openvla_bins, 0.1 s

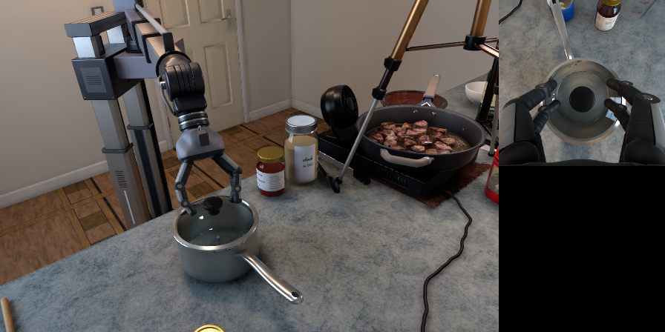R -72 72 723, 24 97 1, -94 23 -27, 74, tips 18 -45 147, 18 45 147, -18 44 147, -18 -44 147. Camera 1475, -7 -86 -50

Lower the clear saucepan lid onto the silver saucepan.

123 120 137 122 129 126 150 128 128 128 128 128 128 128 128 128 128 128 128
